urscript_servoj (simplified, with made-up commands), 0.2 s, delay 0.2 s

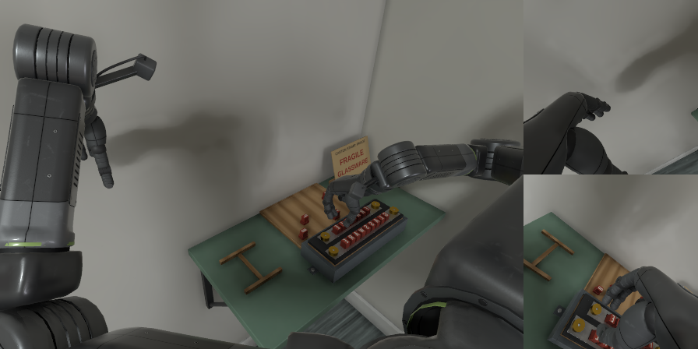R joints 53 50 -65 138 33 -95 74, 369 -156 187, 0 0 -100, 100 1 0, 26, tips 15 26 124, 24 67 125, 7 67 126, -10 40 63, -22 39 59. L joints 75 39 -34 91 51 -104 27, 556 288 413, 0 0 -100, -100 0 0, 96, tips 15 12 123, 21 -106 124, 4 -106 125, -13 -107 122, -28 -104 102. Torso joints 350. Base. Camera 18 349 704, 66 -51 -56, -61 -79 0
right: servoj([0.9219, 0.8675, -1.1395, 2.4065, 0.5845, -1.6539, 1.2896])
right: rq_move(186)
right: set_thumb([0.015, 0.026, 0.124])
right: set_index([0.024, 0.067, 0.125])
right: set_middle([0.007, 0.067, 0.126])
right: set_ring([-0.010, 0.040, 0.063])
right: set_little([-0.022, 0.039, 0.059])
left: servoj([1.3100, 0.6852, -0.5852, 1.5829, 0.8908, -1.8089, 0.4655])
left: rq_move(0)
left: set_thumb([0.015, 0.012, 0.123])
left: set_index([0.021, -0.106, 0.124])
left: set_middle([0.004, -0.106, 0.125])
left: set_ring([-0.013, -0.107, 0.122])
left: set_little([-0.028, -0.104, 0.102])
set_torso([0.350])
set_base([0.000, 0.000, 0.0000])

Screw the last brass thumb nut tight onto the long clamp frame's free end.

right: servoj([0.9265, 0.8635, -1.1361, 2.4058, 0.5912, -1.6607, 1.2884])
right: set_thumb([0.014, 0.026, 0.124])
right: set_middle([0.007, 0.068, 0.126])
right: set_ring([-0.010, 0.040, 0.066])
right: set_little([-0.021, 0.039, 0.059])
set_base([0.000, 0.000, -0.0002])
